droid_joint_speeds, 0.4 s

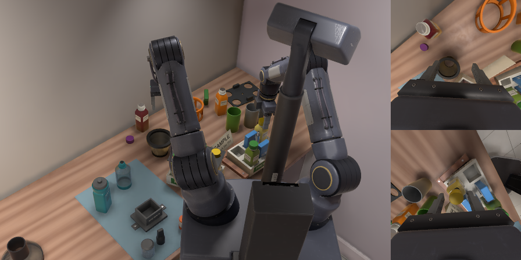R joints -31 60 -25 81 3 48 93, 536 -61 902, 0 0 -100, -98 -20 0, 58. L joints 3 42 -14 83 -13 50 2, 544 329 946, 5 1 -100, 15 -99 0, 80. Torso joints 576. Base. Camera -805 204 2092, 73 0 -68, 4 -100 4

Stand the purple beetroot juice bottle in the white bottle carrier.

[0.10, -0.22, 0.03, 0.08, -0.11, 0.07, -0.33, 0.48, 0.38, 0.36, -0.02, -0.77, 0.17, 0.19, -0.04, 0.27, 0.000, 0.000, 0.000, 0.000]
